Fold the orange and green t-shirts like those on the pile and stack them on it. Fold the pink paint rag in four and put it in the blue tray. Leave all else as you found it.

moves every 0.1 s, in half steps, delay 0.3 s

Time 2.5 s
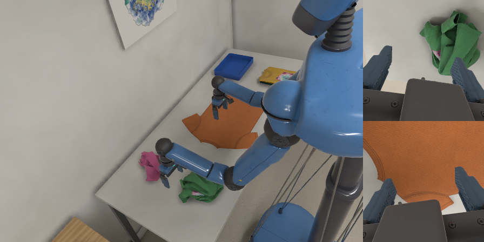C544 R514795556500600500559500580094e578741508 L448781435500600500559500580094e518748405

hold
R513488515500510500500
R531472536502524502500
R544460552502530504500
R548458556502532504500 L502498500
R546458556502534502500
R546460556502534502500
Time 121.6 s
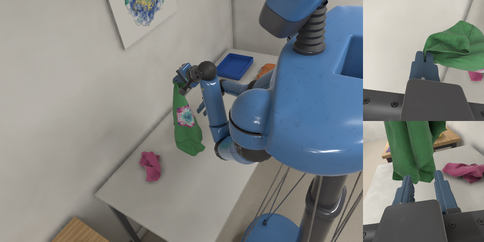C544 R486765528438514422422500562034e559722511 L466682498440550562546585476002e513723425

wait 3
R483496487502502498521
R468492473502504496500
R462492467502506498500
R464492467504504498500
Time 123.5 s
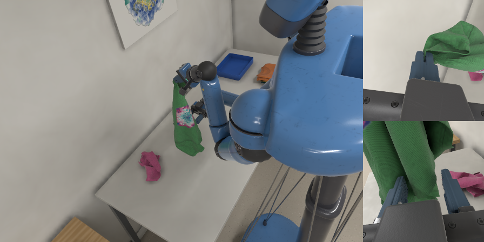C544 R468764509436517425424500565055e556730496 L466682498440550562546585476002e513723425

hold
hold
hold
hold
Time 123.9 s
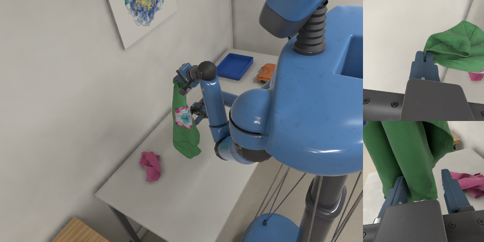C544 R468764509436517425424500565055e556730496 L466682498440550562546585476002e513723425

hold
hold
hold
hold
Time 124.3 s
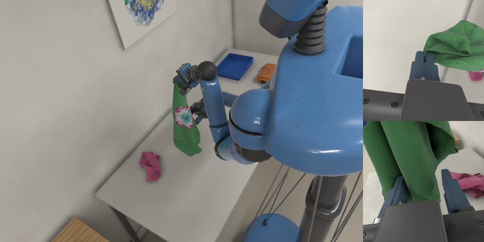C544 R468764508436517425424500565055e556730496 L466682498440550562546585476002e513723425

hold
hold
hold
hold
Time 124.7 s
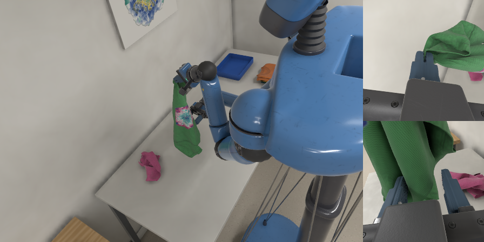C544 R468764509436517425424500565055e556730496 L466682498440550562546585476002e513723425

hold
hold
hold
hold
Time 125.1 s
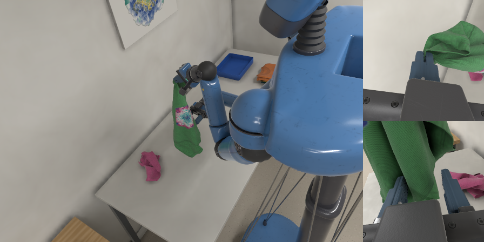C544 R468764509436517425424500565055e556730496 L466682498440550562546585476002e513723425

hold
hold
hold
hold
R500500500500500500460
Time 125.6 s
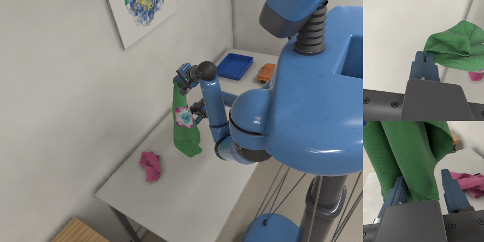C544 R468764509436517425424500565055e556730496 L466682498440550562546585476002e513723425

R494500498500500500460
R488500495500500500460
R486498495500500500460
R488498497500500500466
R492500497
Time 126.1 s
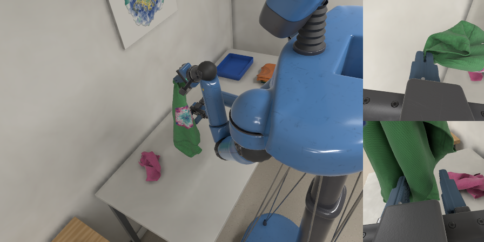C544 R466764508436517425424500565034e556730496 L466682498440550562546585476002e513723425

hold
hold
hold
hold
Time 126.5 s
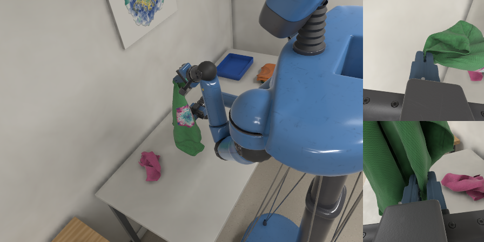C544 R465764508436517425424500565007e554729496 L466682498440550562546585476002e513723425

hold
hold
hold
hold
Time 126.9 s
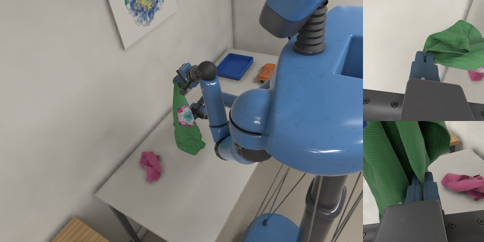C544 R465764508436517425424500565007e554729496 L466682498440550562546585476002e513723425

hold
hold
R514472521500506500500 L496500500
R531444542500512500500 L492502497
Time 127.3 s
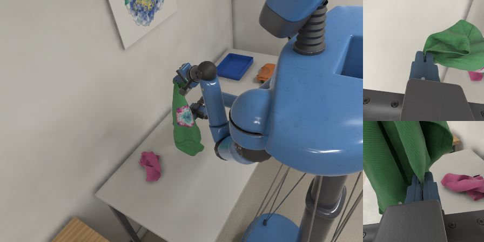C544 R465764508436517425424500565007e554729496 L466682498440550562546585476002e513723425

R536434549500514500500 L492502497
R537434547500514502500 L494502498
R536436549500514502500 L492502497
R534436549498514500500 L490502497
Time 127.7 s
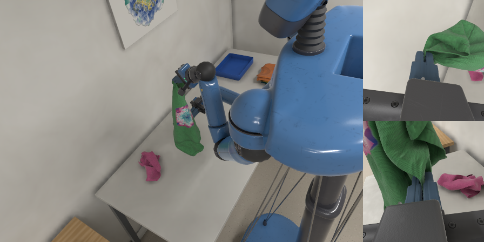C544 R470755515431518430429500570007e560732495 L465683498440550562546585476002e512724424

R533434543500516498500 L490506497
R533430537500520498500 L490512497
R532428529500522498500 L490514493500500498500
R532424525502522496500 L491516491498500498500
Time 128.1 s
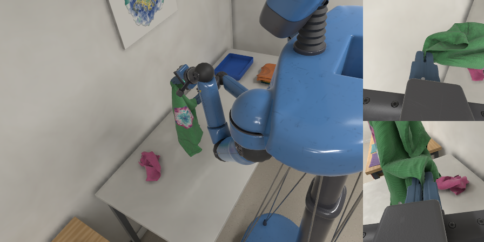C544 R478740526423518439438500578007e566734495 L463684497440550562546585476002e511724423

R534424525502522494500 L489520491
R534426525502522496500 L488520493498500498500
R532426527502522496500 L488518495
R530424524502524496500 L488520495498500498500
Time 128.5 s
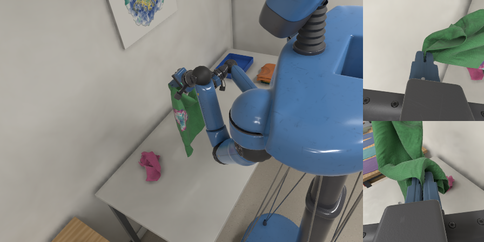C544 R485724532414522453452501588007e571736493 L460688496440551562547585475002e510726420

R525422516502524494500 L490530497496500496500
R517420507502524494500 L492536499494500496500
R510418501503524492500 L494542502492500493500
R508416497501524492500 L494548502491500491500
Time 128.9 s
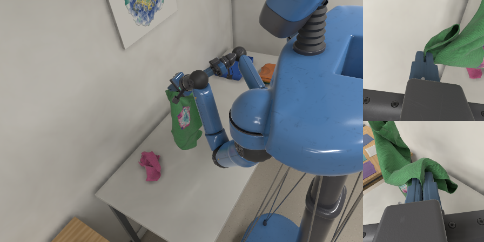C544 R492707537408526470469500595007e573736494 L458693495442554561550583474002e510728418

R506414494501524492500 L494550504489500491500
R506422494500524494500 L494546504491500491500
R504452496500516496500 L496528502494500494500
hold
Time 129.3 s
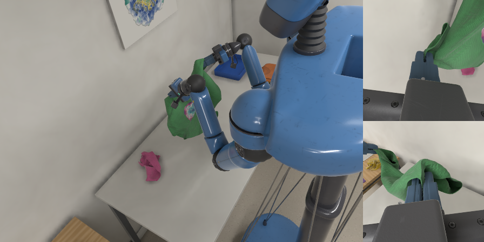C544 R494689537406533488487501599007e570733500 L456704496445561557554578468002e510729416

R500498500
hold
hold
hold
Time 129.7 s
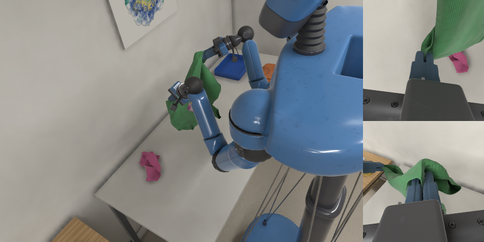C544 R494683536406534494494501600007e568731503 L456707496447564555556575466002e509729415

hold
B501496500
B503488500
B506477501
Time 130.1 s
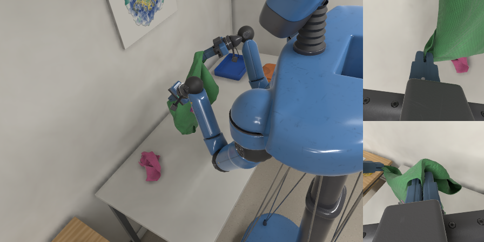C544 R495683536406534494494501600007e568731503 L456707496447564555556575466002e509729415

B508468501
B510459501
B512453500
B513447501
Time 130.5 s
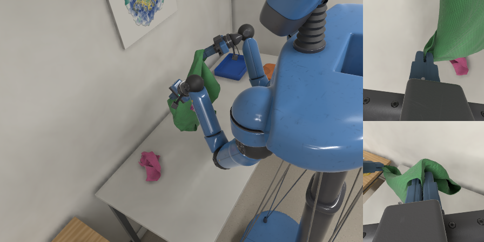C544 R497682543406535494494500600007e571731511 L458707503447564556556576467002e512729424

B514443501
B515441502
B515440501
B515440501
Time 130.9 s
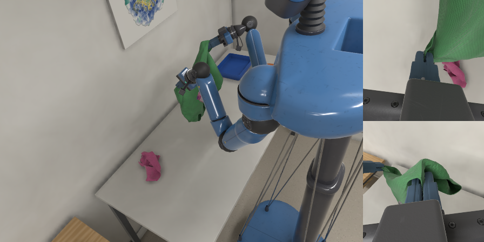C544 R505683567406534494494501600007e578731534 L466707527447564555556575466002e520729446

B515442501
B514445501
B512450501
B511457501
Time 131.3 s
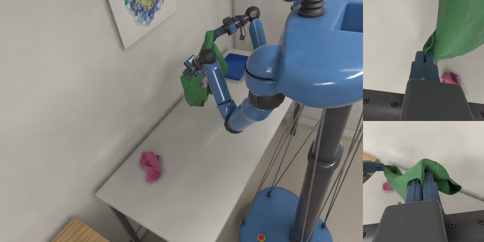C544 R513683593406534493493501600007e587731560 L475707553447564555556575466002e529729472

B509464501
B507472501
B504481501
B502491500
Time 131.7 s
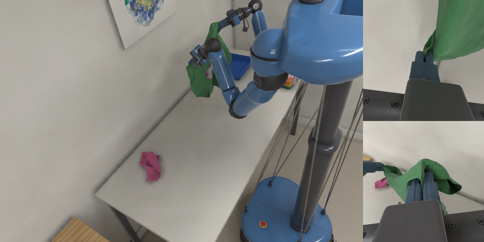C544 R520683613406534493493501600007e593731579 L481707573446564554557575466002e535729491

hold
hold
hold
hold
